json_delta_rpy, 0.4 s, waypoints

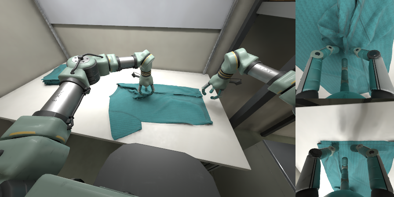R 635 -280 87, 18 0 -98, -84 52 -16, 34, tips 0 -25 147, 22 12 147, -22 13 146. L 615 123 51, 7 1 -100, 97 23 7, 34, tips 0 25 147, 21 -12 147, -21 -13 147. Base. Camera 108 14 499, 70 14 -70, 19 -98 0

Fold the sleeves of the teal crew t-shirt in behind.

{"right": {"position": {"x": 40.7, "y": 11.1, "z": -10.1}, "rotation": {"roll": -3.4, "pitch": -3.4, "yaw": 13.3}, "index": {"index_x": 0.0, "index_y": 0.4, "index_z": 0.0}, "middle": {"middle_x": 0.2, "middle_y": 0.0, "middle_z": 0.1}}, "left": {"position": {"x": -34.3, "y": 75.8, "z": 24.8}, "rotation": {"roll": -0.5, "pitch": 3.4, "yaw": 30.8}, "thumb": {"thumb_x": 0.0, "thumb_y": -0.2, "thumb_z": 0.6}, "index": {"index_x": -0.6, "index_y": 0.5, "index_z": 0.2}, "middle": {"middle_x": -0.4, "middle_y": 0.1, "middle_z": 0.5}}, "base": {"forward": -0.1, "left": 0.1, "turn_left": 0.0}}
